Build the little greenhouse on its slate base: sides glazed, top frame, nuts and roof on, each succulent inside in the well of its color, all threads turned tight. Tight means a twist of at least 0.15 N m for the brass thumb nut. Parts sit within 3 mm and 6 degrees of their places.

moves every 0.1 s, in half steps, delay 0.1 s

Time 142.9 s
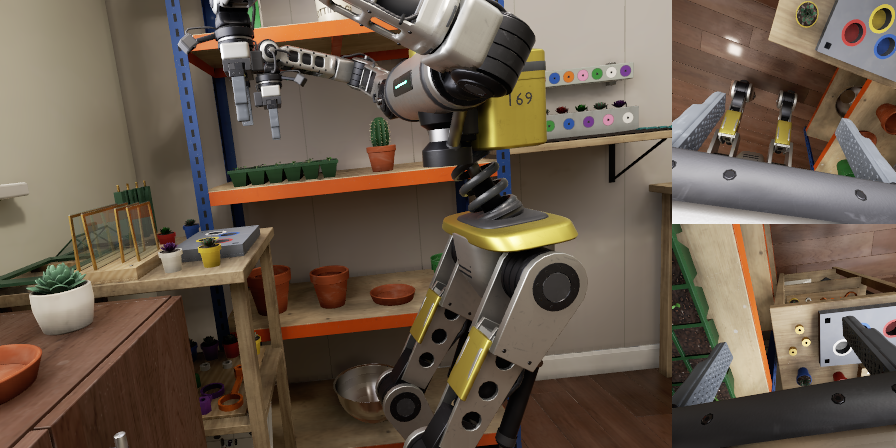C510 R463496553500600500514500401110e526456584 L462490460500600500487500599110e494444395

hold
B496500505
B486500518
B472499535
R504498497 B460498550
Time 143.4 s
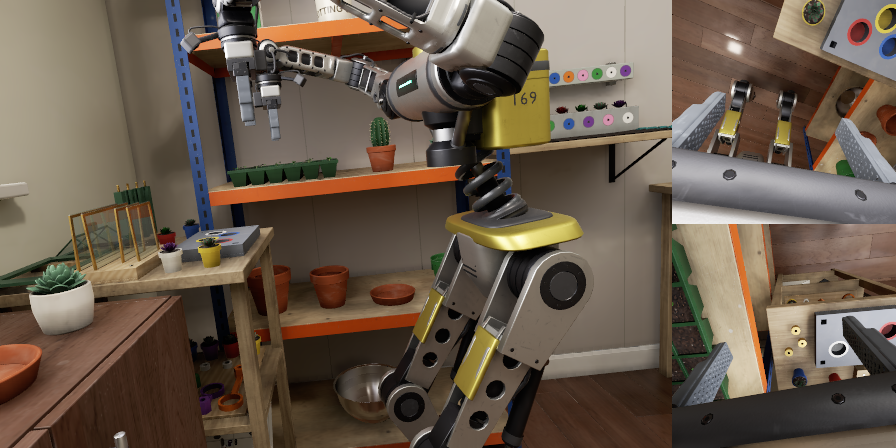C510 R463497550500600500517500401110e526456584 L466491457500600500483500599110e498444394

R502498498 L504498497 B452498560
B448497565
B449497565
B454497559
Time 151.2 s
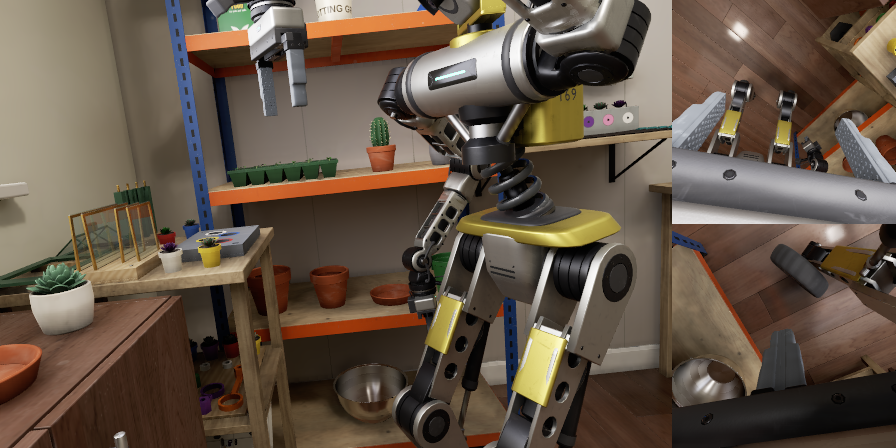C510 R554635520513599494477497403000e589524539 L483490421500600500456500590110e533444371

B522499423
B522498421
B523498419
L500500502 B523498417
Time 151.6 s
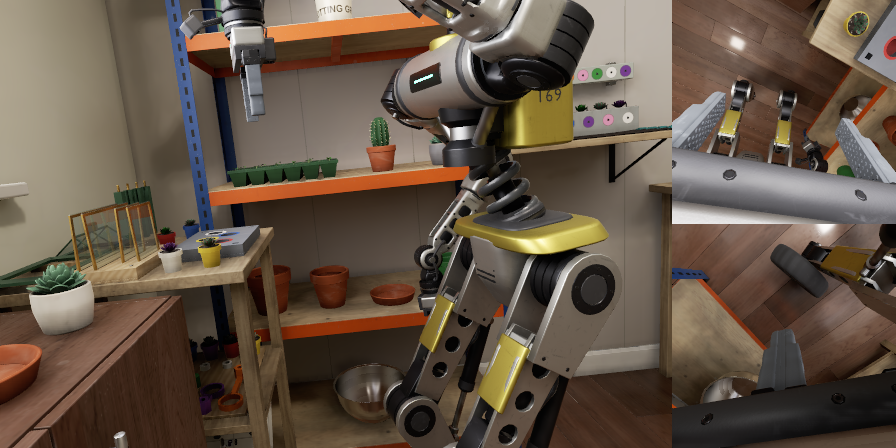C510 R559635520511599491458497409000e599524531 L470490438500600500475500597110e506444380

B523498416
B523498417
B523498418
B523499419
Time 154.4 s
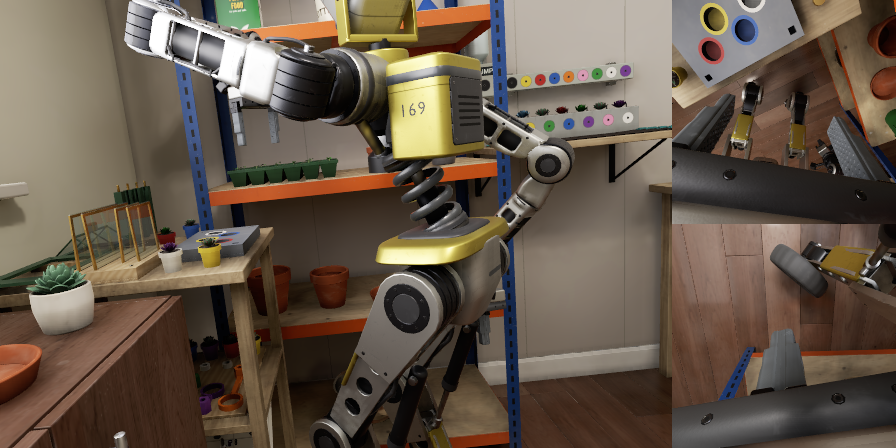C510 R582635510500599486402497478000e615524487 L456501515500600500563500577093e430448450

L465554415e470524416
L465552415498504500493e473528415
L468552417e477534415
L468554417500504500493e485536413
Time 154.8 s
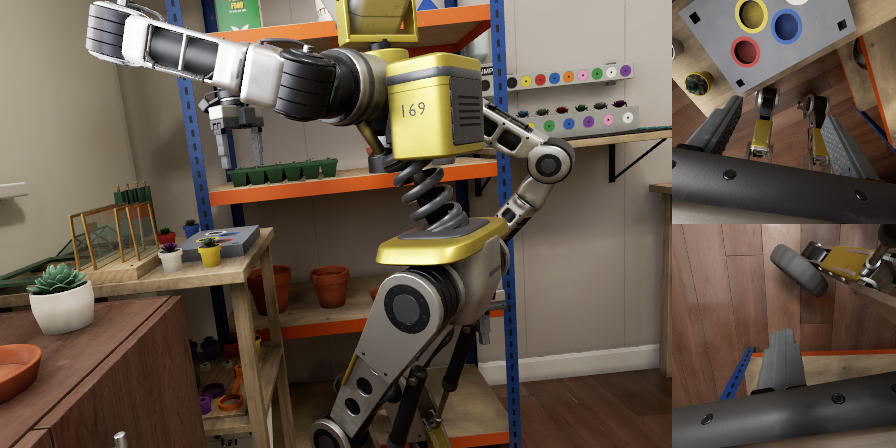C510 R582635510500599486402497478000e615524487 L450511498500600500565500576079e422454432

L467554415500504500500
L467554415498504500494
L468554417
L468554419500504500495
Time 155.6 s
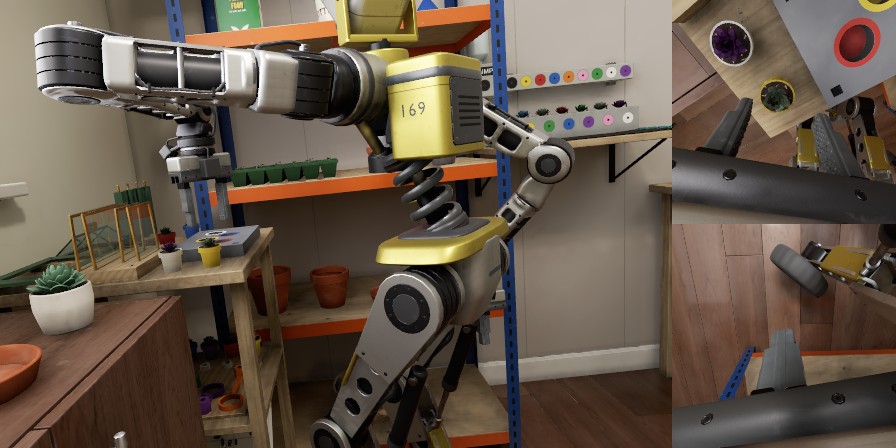C510 R582635510500599486402497478000e615524487 L436537462500600500569500573061e424472393

L497530494
hold
hold
hold
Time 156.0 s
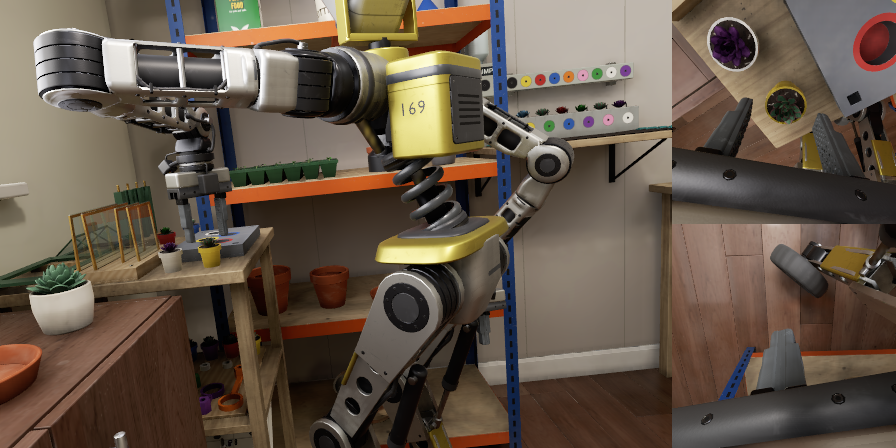C510 R582635510500599486402497478000e614524487 L436543461500600500569500572061e425474391

hold
L499516504
L497532507
L499538504
L500534502
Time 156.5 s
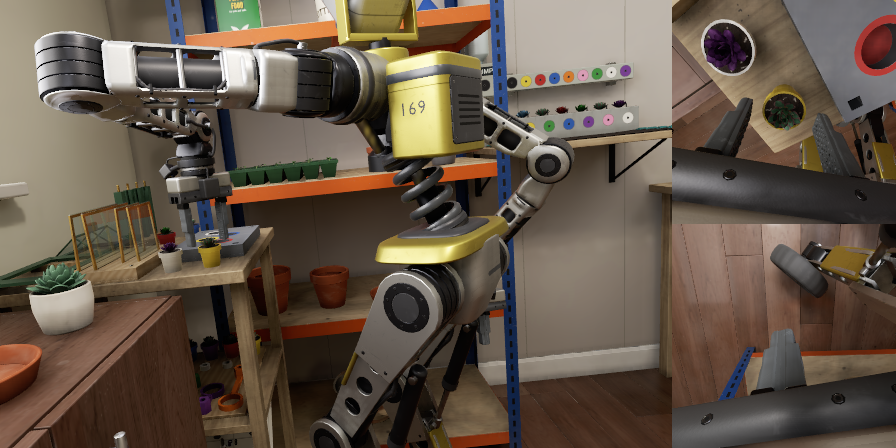C510 R582635510500599486402497478000e614524487 L435546462500600500569500572061e424475392

L500520500
hold
L500500500
L500500500500500500497
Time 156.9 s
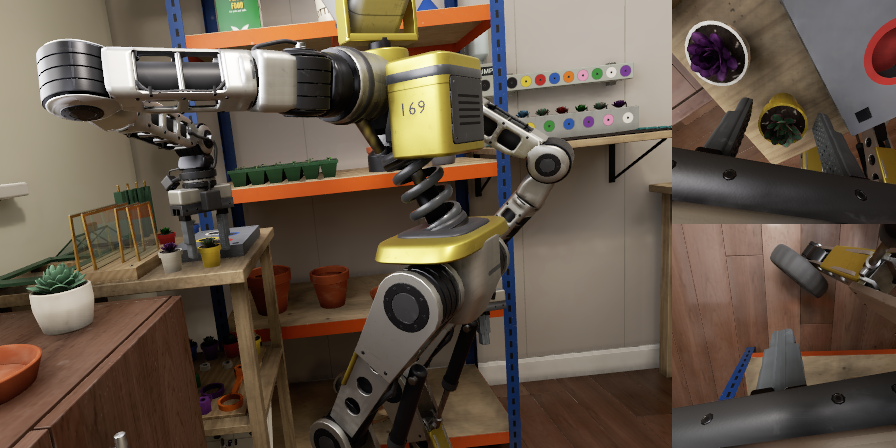C510 R582635510500599486402497478000e614524487 L435551462500600500569500572061e424477393

hold
L500500500500500500497
L500500500500500500497
L500500500500500500497
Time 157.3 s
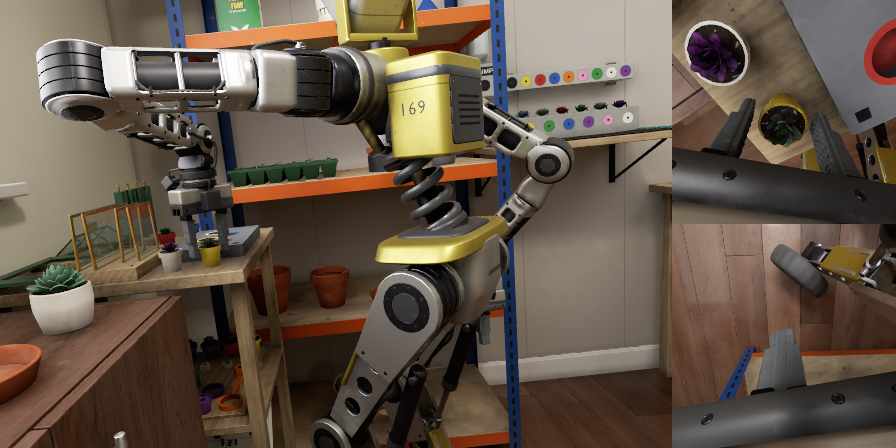C510 R582635510500599486402497478000e614524487 L435551462500600500569500572056e424477393

L500500500500500500497
L500500500500500500497
L500500500500500500497
L500500500500500500497
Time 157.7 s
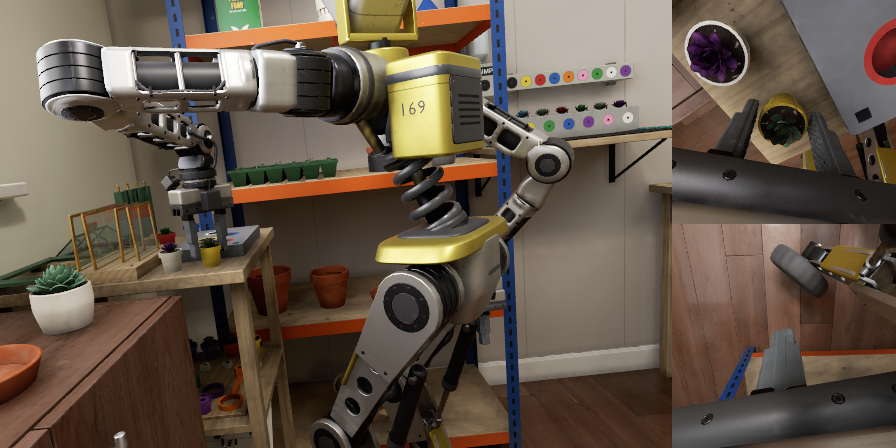C510 R582635510500599486402497478000e614524487 L435551462500600500569500572049e424477393

L500500500500500500497
L500500500500500500497
L500500500500500500497
L500500500500500500497
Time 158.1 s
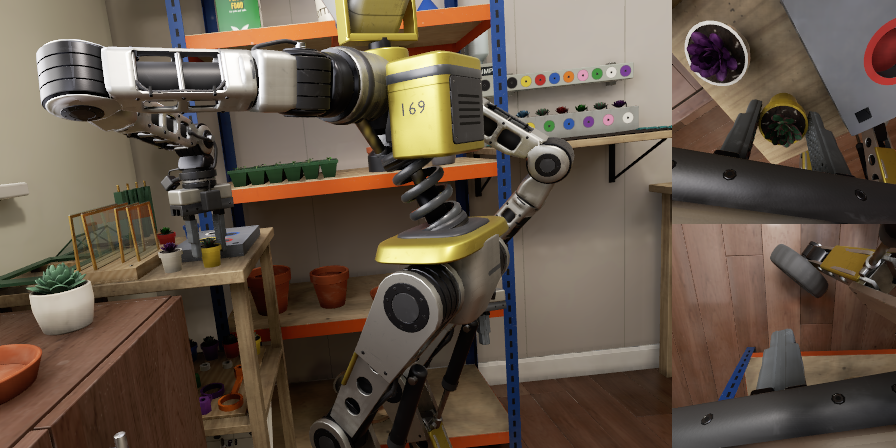C510 R582635510500599486402497478000e614524487 L435551462500600500569500572043e424477393

hold
L500500500500500500497
hold
L500500500500500500497
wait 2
L498476502
L498454509
L490448534
L480454563e479470561
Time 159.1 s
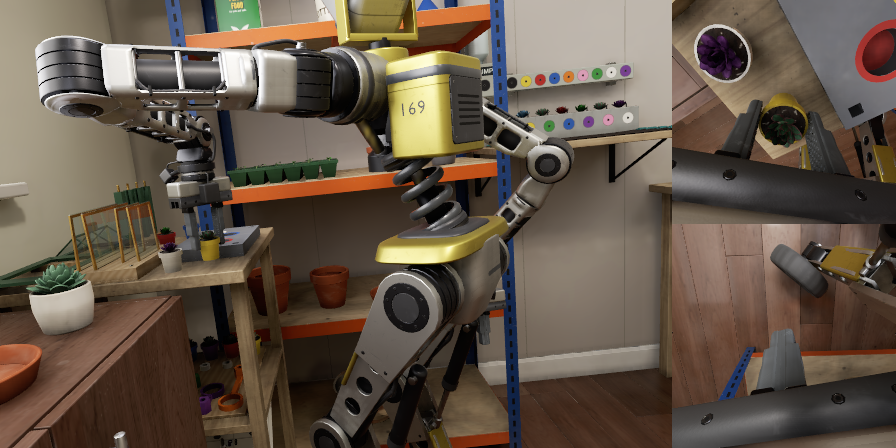C510 R582635510500599486402497478000e614524487 L435546463500600500569500572043e424475393

L471462583e477468580
L469470594e479478592
L470474597e484484595
L470480596e491484589
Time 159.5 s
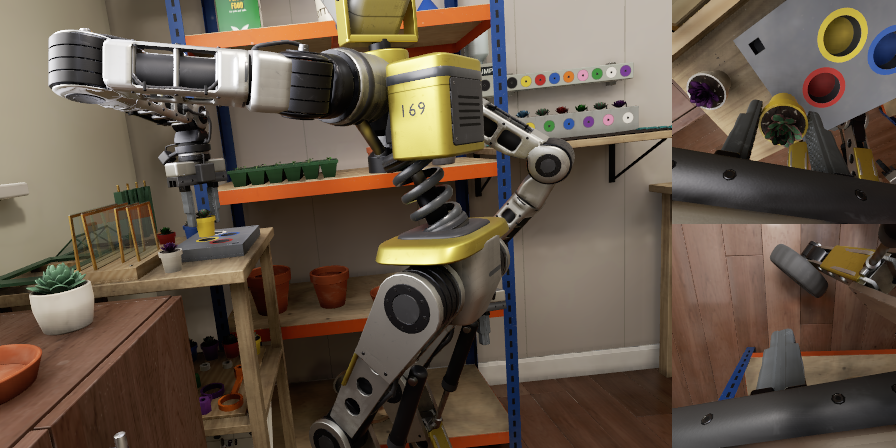C510 R582635510500599486402497478000e615524487 L430538477500600500569500572043e419470409

L475498580
L479518561
L488534533
L496538511
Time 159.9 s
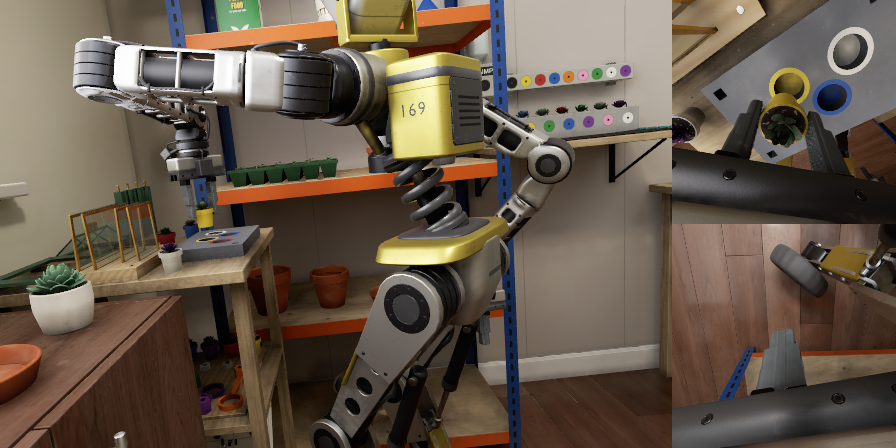C510 R582635510500599486402497478000e615524487 L424536496500600499569500572043e418469426

L500524500
hold
hold
hold
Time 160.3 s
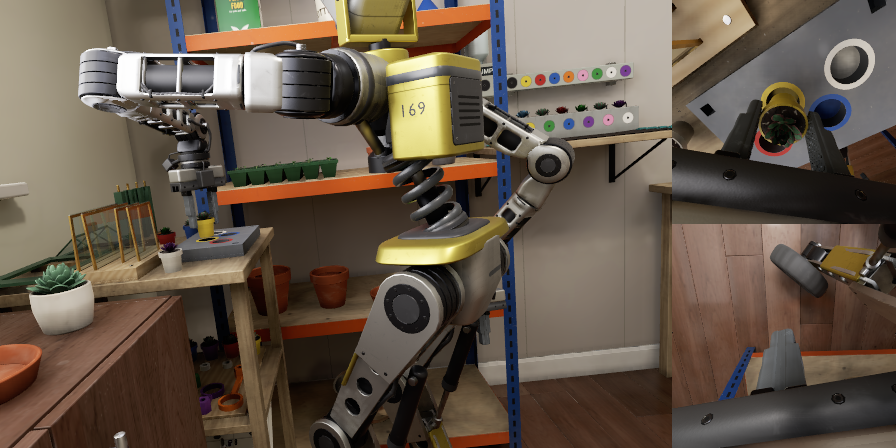C510 R582635510500599486402497478000e615524487 L423542498500600500569500572043e417471428

L500510500
L500522500
L500532500
L500534500
L500522500
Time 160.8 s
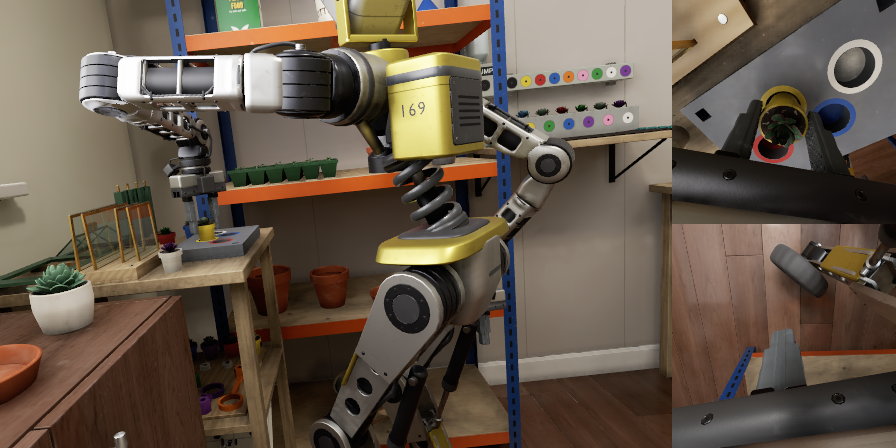C510 R582635510500599486402497478000e615524487 L423546498500600500569500572043e417473429

L500508500
hold
hold
L500502500500500500511
hold
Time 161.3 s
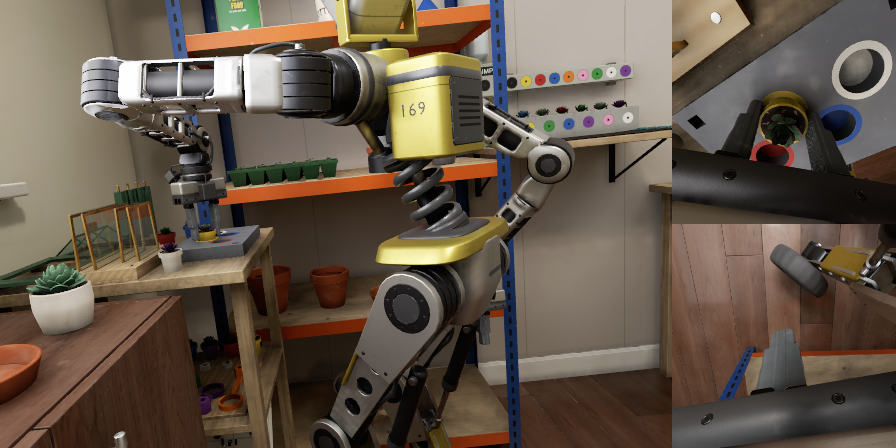C510 R582635510500599486402497478000e615524487 L423549498500600500569500572043e417475429

hold
hold
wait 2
L498470500
L496442503500498500500
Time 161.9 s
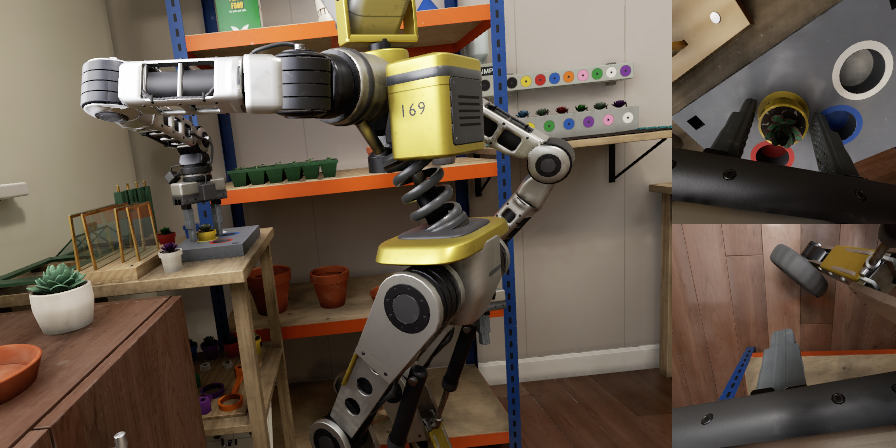C510 R582635510500599486402497478000e615524487 L423549498500600500569500572054e417475429

L482428512500490500500
L462434524500482500503
L442460536500472500500e506480529
L431488544500466500500
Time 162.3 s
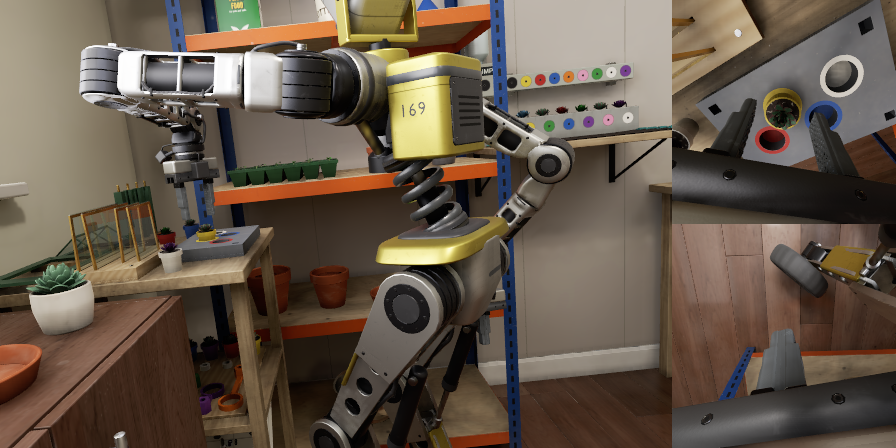C510 R582635510500599486402497478000e615524487 L420537500500600500565500576054e418469430

L426500547500464500500
L424506547500462500503
L426510547500462500500
L431518544500466500500
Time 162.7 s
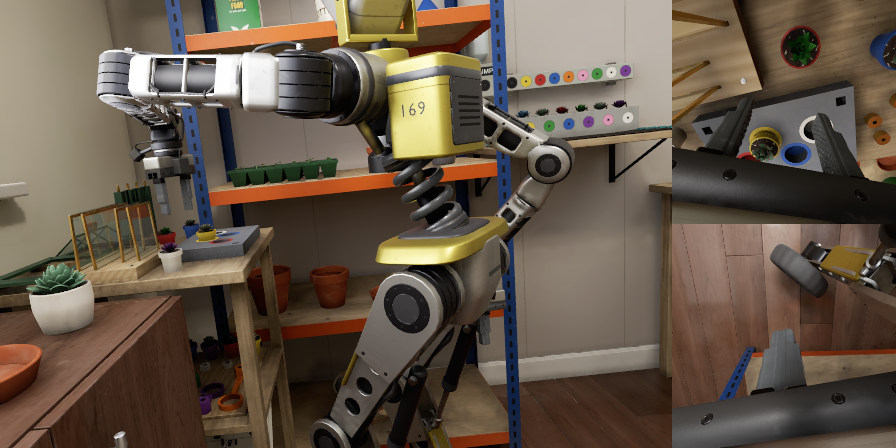C510 R582635510500599486402497478000e615524487 L403534511500600500541500591060e419470441

L455534529500478502500
L478544514500490502500
L491532504
hold
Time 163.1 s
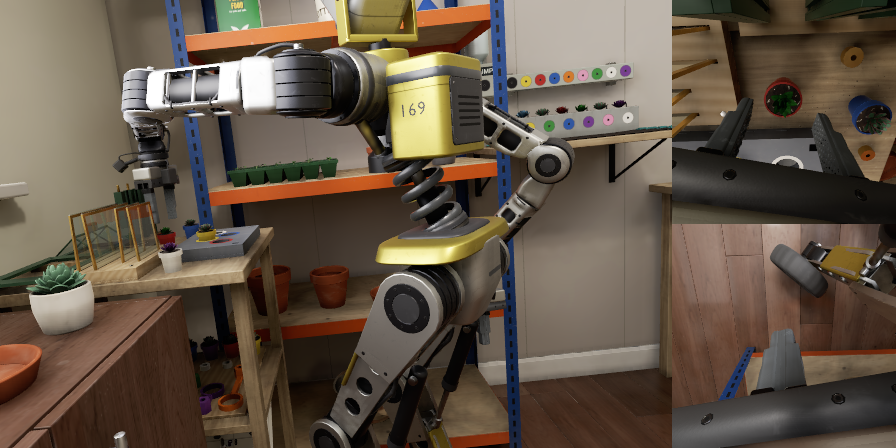C510 R582635510500599486402497478000e615524487 L393540517501600500524500597060e422476452

hold
hold
L500520498
L500538498
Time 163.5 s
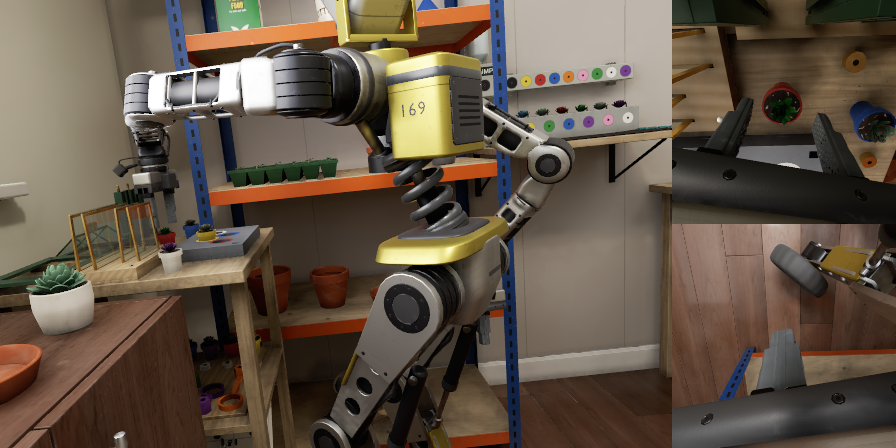C510 R582635510500599486402497478000e615524487 L393542518500600500524500597060e422477453

L500544498500498500500
L500536500
L502524498
L500508500
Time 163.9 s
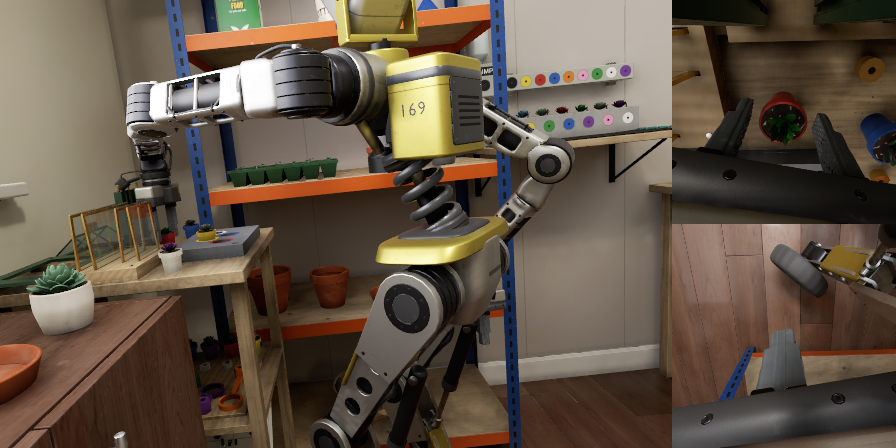C510 R582635510500599486402497478000e615524487 L393550517500600500523500597060e422481453

hold
L500500500500500500497
hold
L500500500500500500497
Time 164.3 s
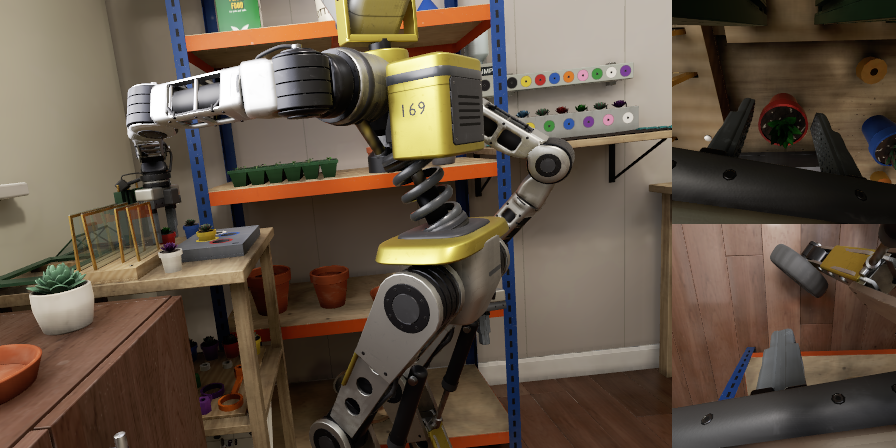C510 R582635510500599486402497478000e615524487 L393551517500600500523500597057e422481453

hold
L500500500500500500497
hold
L500500500500500500497
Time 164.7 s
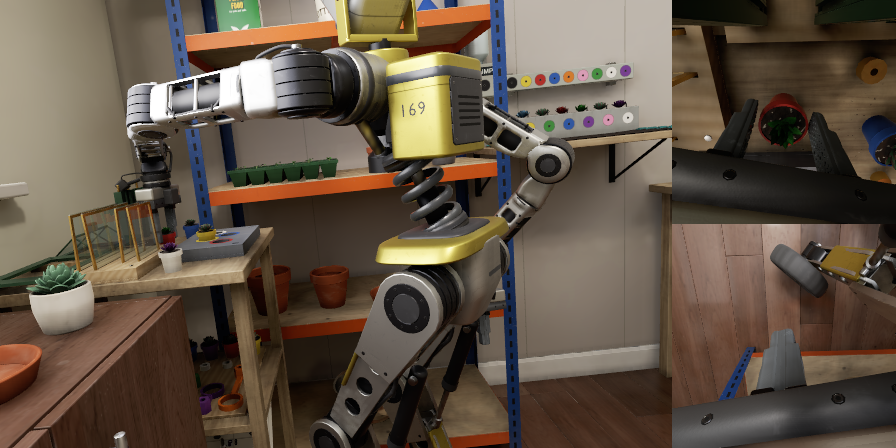C510 R582635510500599486402497478000e615524487 L393551517500600500523500597051e422481453

hold
L500500500500500500497
hold
L500500500500500500497
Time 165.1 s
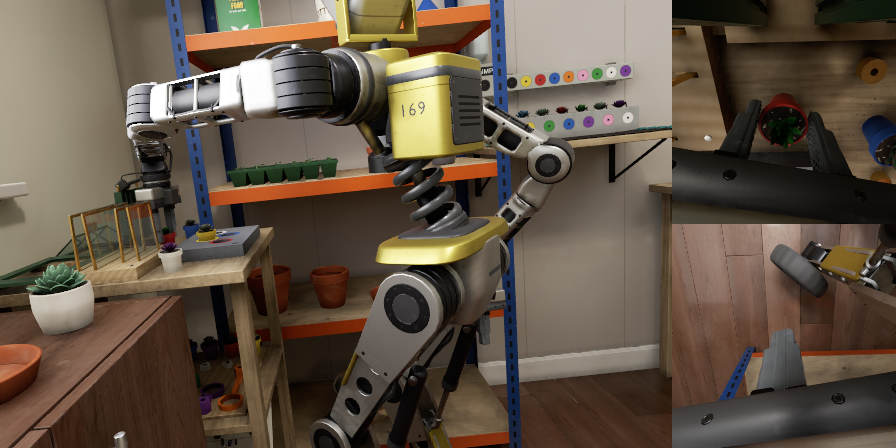C510 R582635510500599486402497478000e615524487 L393551517500600500523500597045e422481453

hold
L500500500500500500497
hold
hold
L500500500500500500497
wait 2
L502476500
L504448497
L512426489
L527420481
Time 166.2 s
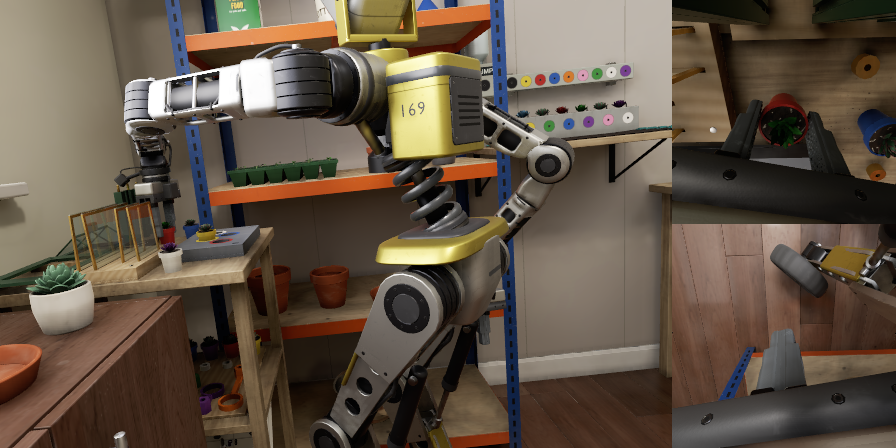C510 R582635510500599486402497478000e615524487 L393546517500600500523500597043e422479452

L543416471e491442451
L558422462
L572444449
L582470441
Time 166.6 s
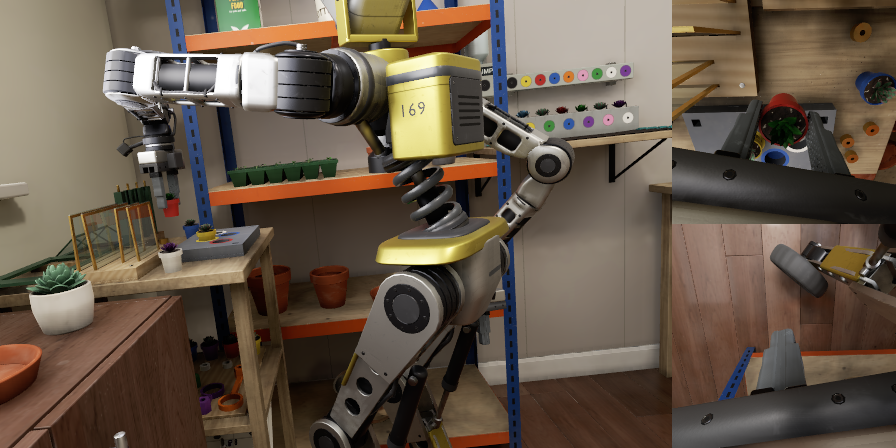C510 R582635510500599486402497478000e615524487 L402528511500600500523500597043e420467441

L588490438
L590504438
L586524441e500496445
L577544446
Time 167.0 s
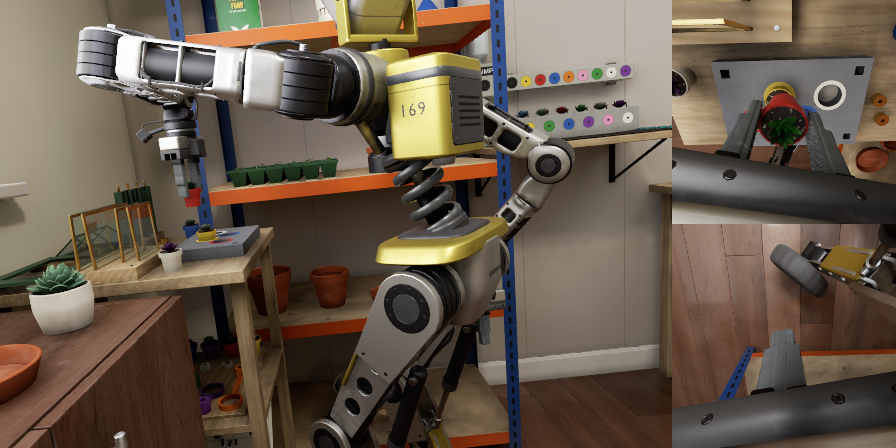C510 R582635510500599486402497478000e615524487 L420525498499600500523500597043e419464426

L558558460
L536564475
L516558489
L506546497
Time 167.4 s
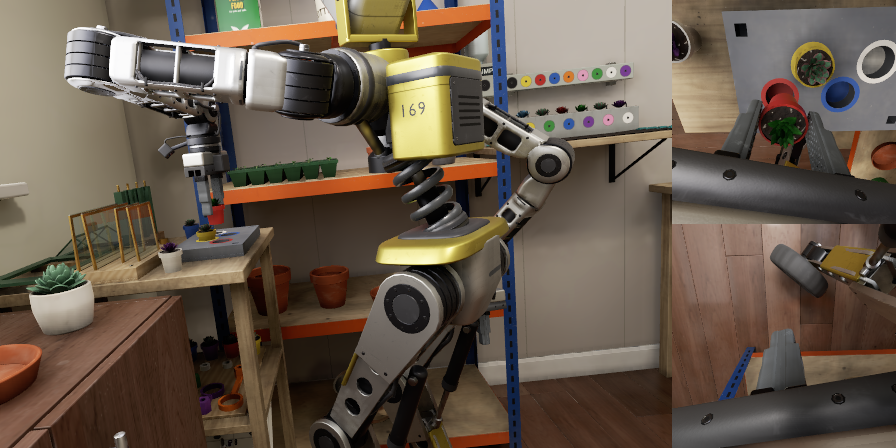C510 R582635510500599486402497478000e615524487 L432534489500600500523500597043e418467420

L502526500
hold
hold
hold
L500502500501502506500
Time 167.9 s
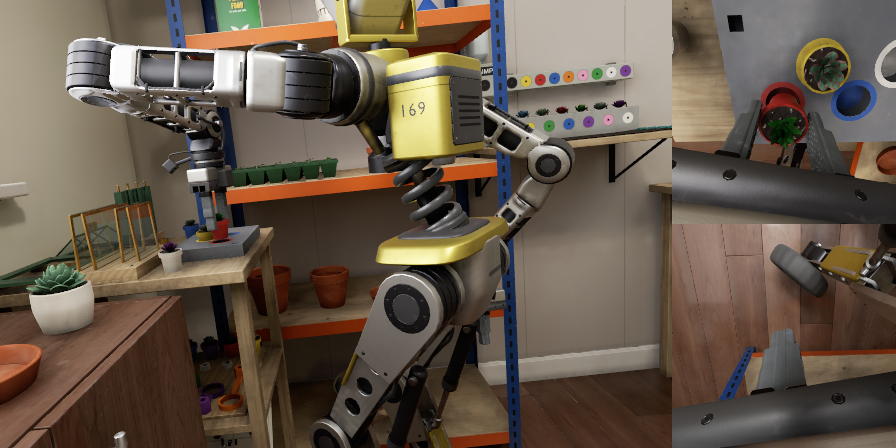C510 R582635510500599486402497478000e615524487 L434542488500600500523500597043e418470420

L502506500502502510500
L502512500
L500518498501500504500
L500526498
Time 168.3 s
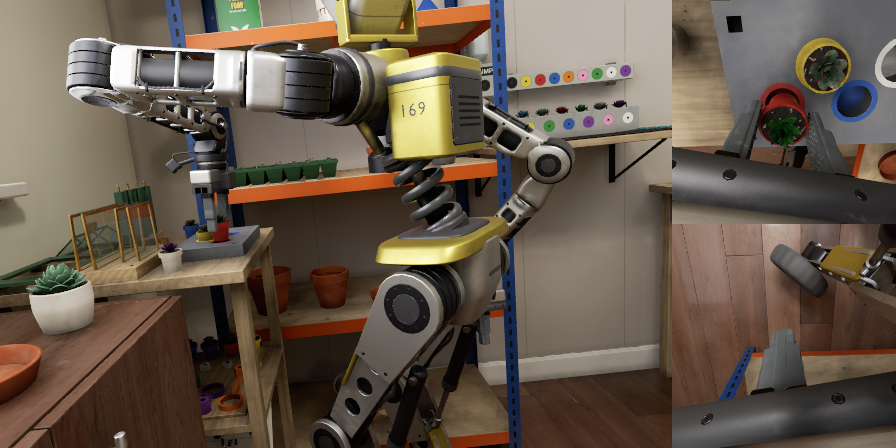C510 R582635510500599486402497478000e615524487 L434544488496600501524500597043e418470421

L502528500
L500516500
L500504500
L500500500
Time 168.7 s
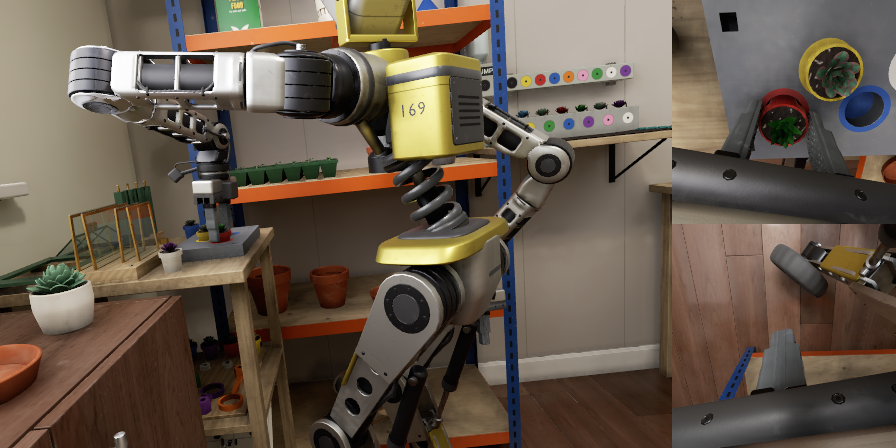C510 R582635510500599486402497478000e615524487 L434548488495600501524500597043e417472422

hold
L500500500500500500511
hold
hold
hold
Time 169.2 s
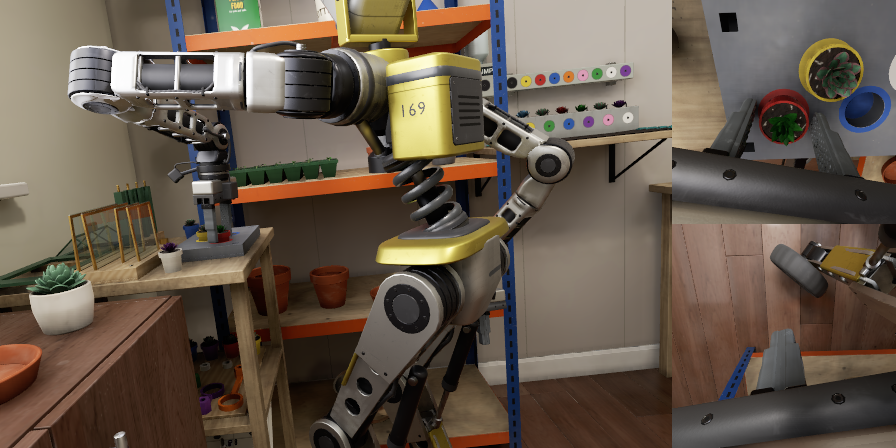C510 R582635510500599486402497478000e615524487 L434549488495600501524500597054e417472422

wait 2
L500476500
L500450498e504472489
L494432489e507464474
L483432473500500498503
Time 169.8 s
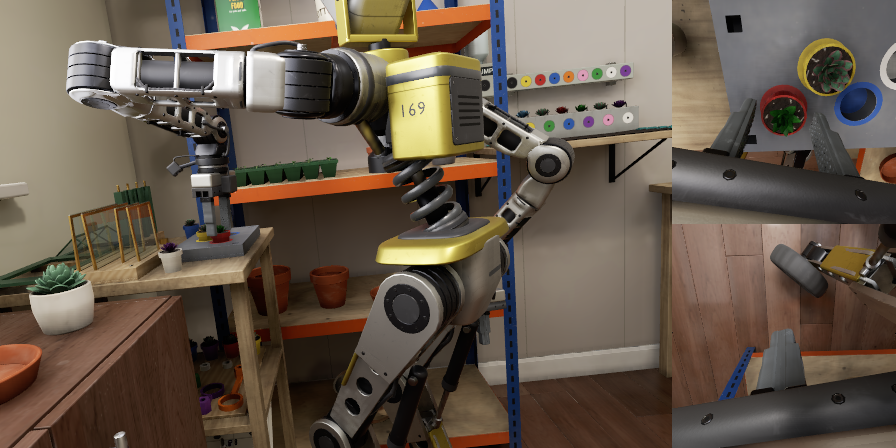C510 R582635510500599486402497478000e615524487 L434543488495600501524500597054e418469420

L469456447499500496500
L458484429499500496500
L451500418499500496500
L451504418499500496503
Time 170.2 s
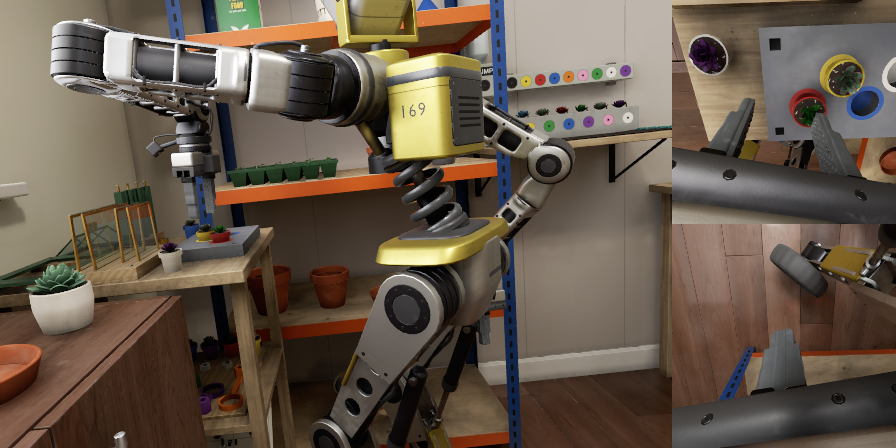C510 R582635510500599486402497478000e615524487 L429533480496600501524500597057e420467406

L457514423497500496500
L461524434497500496500e524514444
L476534458e514512469
L489538484
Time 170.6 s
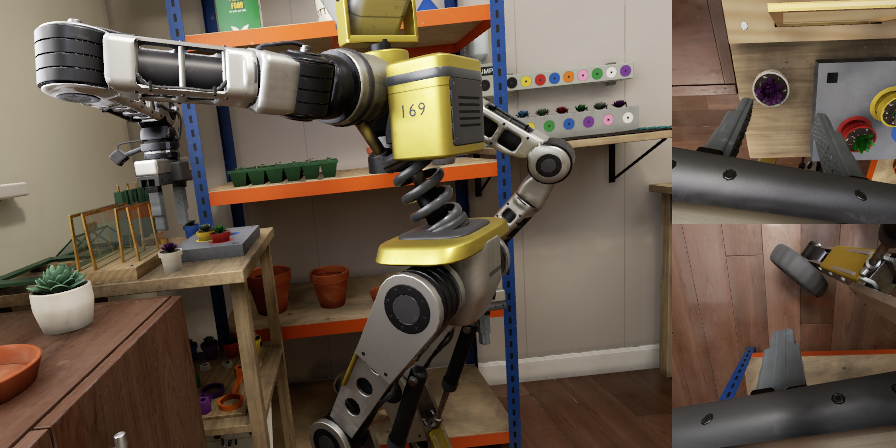C510 R582635510500599486402497478000e615524487 L419536463499600501524500597060e426472390

L497526496
L500508500
hold
hold
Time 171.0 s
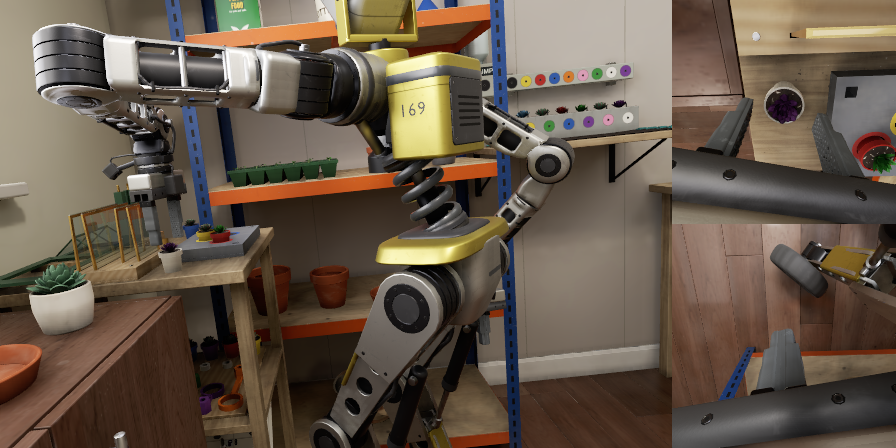C510 R582635510500599486402497478000e615524487 L417542459500600500524500597060e426474388

L500520500
L500538500
L500544500
L500538500
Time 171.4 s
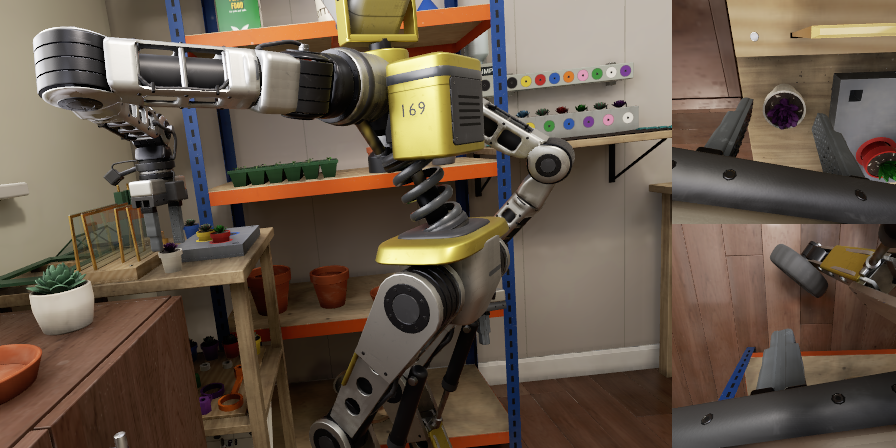C510 R582635510500599486402497478000e615524487 L417546459500600500524500597060e426475389

L500522500
hold
hold
L500500500500500500497
hold
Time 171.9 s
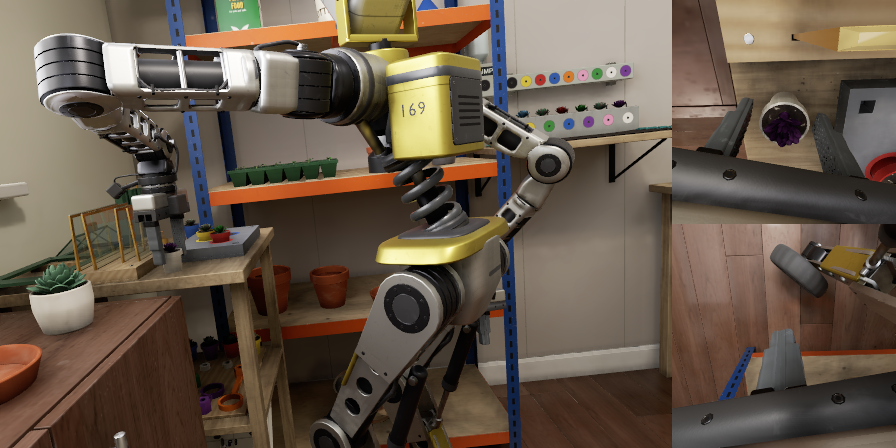C510 R582635510500599486402497478000e615524487 L417551459500600500524500597060e425476390

hold
L500500500500500500497
hold
L500500500500500500497
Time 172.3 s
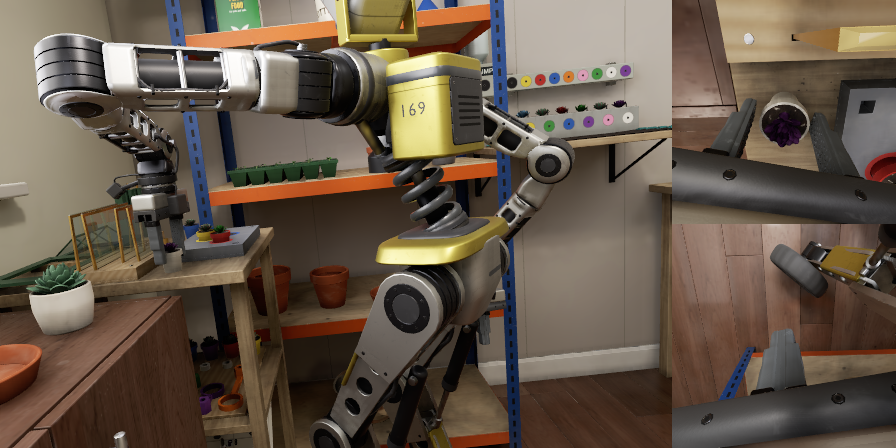C510 R582635510500599486402497478000e615524487 L417551459500600500524500597054e425476390

hold
L500500500500500500497
hold
L500500500500500500497
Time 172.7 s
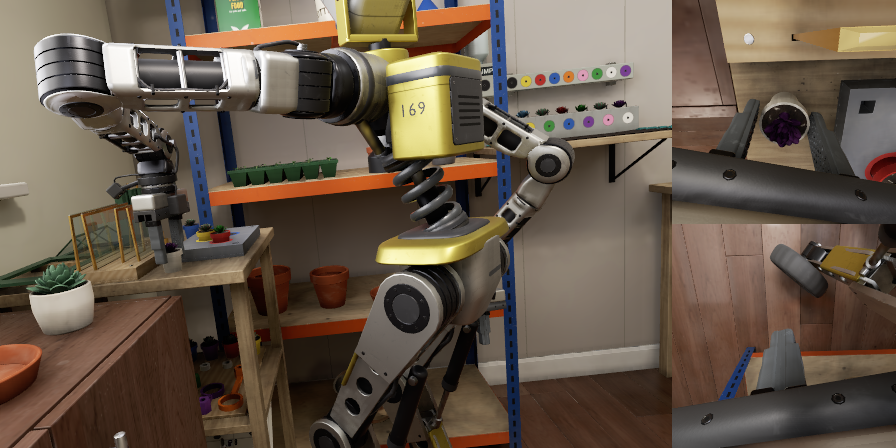C510 R582635510500599486402497478000e615524487 L417551459500600500524500597048e425476390

hold
L500500500500500500497
hold
L500500500500500500497
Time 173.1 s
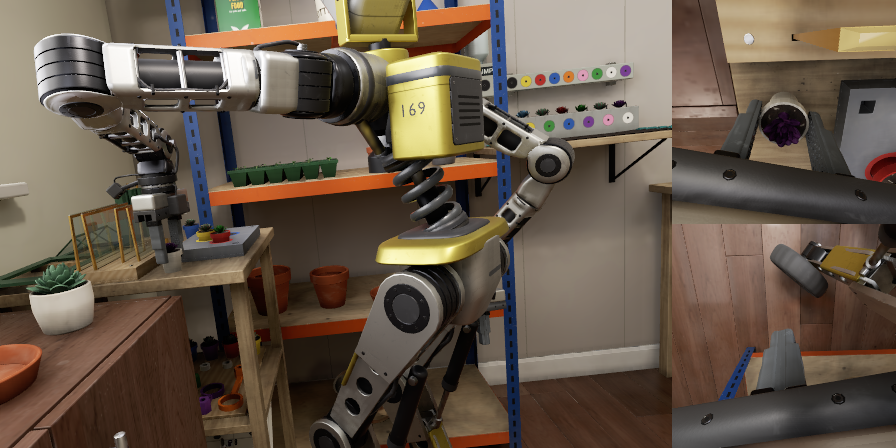C510 R582635510500599486402497478000e615524487 L417551459500600500524500597043e425476390

hold
L500500502500500500497
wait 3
L500478500
L501456504
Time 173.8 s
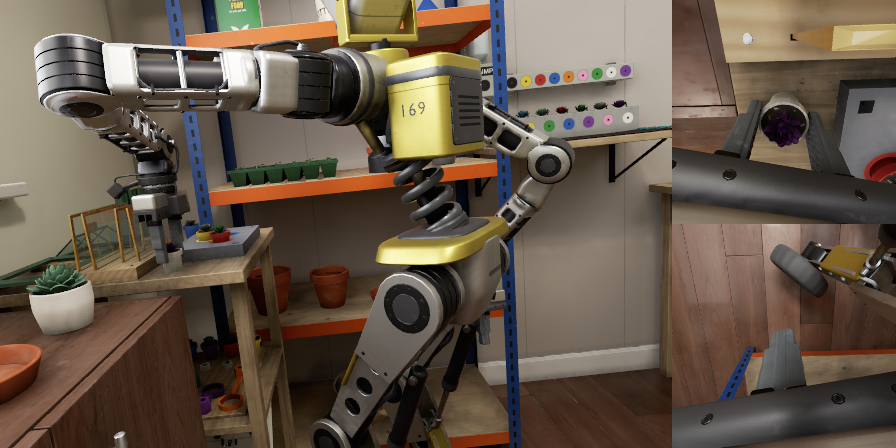C510 R582635510500599486402497478000e615524487 L417551459500600500524500597043e425476390

L501440518
L504434534
L507434556e482464546
L508440572e478460567
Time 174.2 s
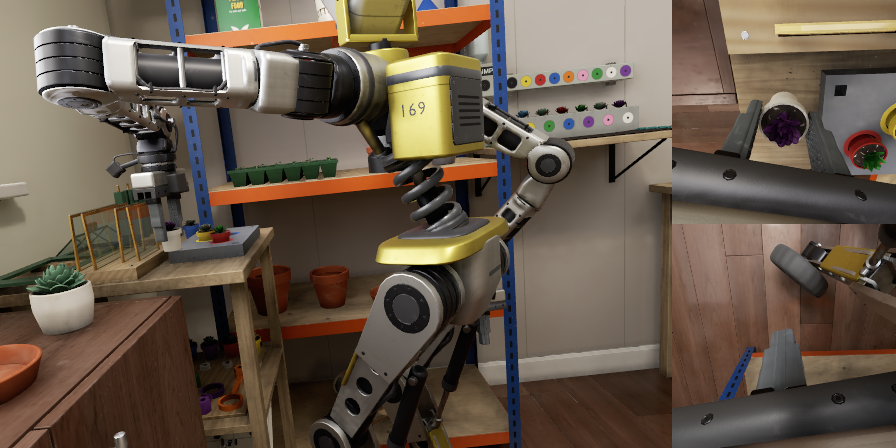C510 R582635510500599486402497478000e615524487 L417539463500600500524500597043e425473392

L508458586e477466582
L510476594e479476592
L511490598e484484597
L511498598e490490598
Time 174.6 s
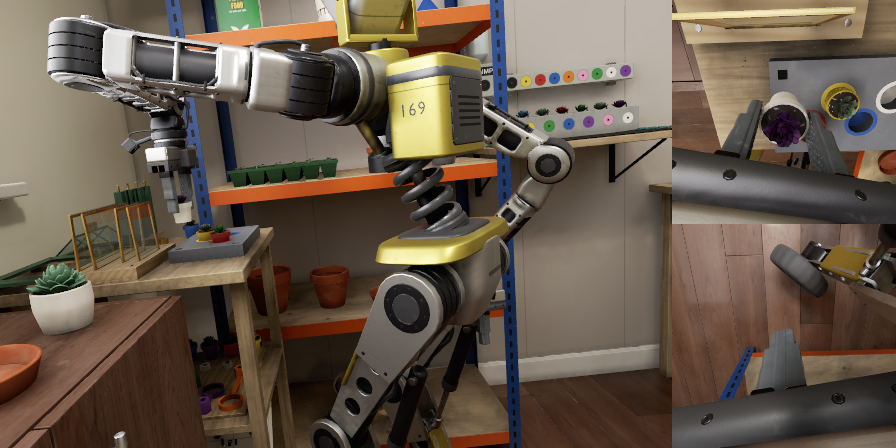C510 R582635510500599486402497478000e615524487 L419529481500600500524500597043e420466409

L509502600e496494596
L509504598e503500597
L510512596e508508596
L511522590e513514587
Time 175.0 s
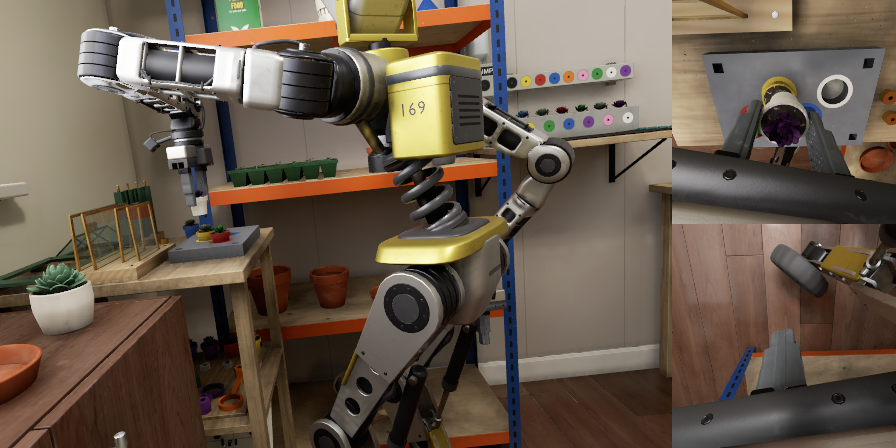C510 R582635510500599486402497478000e614524487 L421530502500600500524500597043e419464431

L507536568e511520569
L504546540e506526542
L499546518e502524522
L499540504e500520508
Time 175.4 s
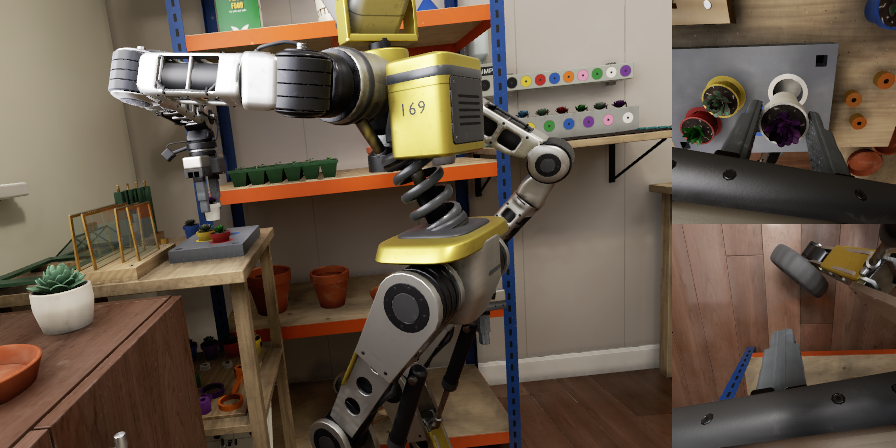C510 R582635510500599486402497478000e614524487 L423535517500600499524501597043e421468447

L500522500e500506498
Le500502498
hold
hold
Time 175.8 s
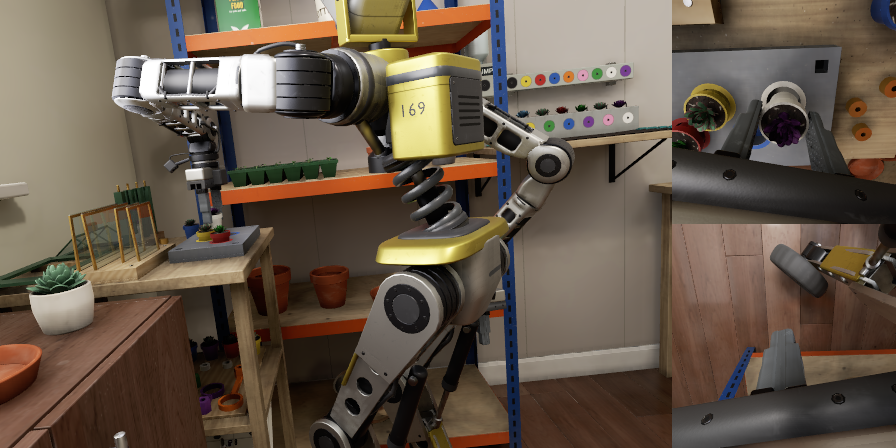C510 R582635510500599486402497478000e615524487 L423542518500600500524500597043e421471448

L500512498
L500522498
L500530500
L500532500
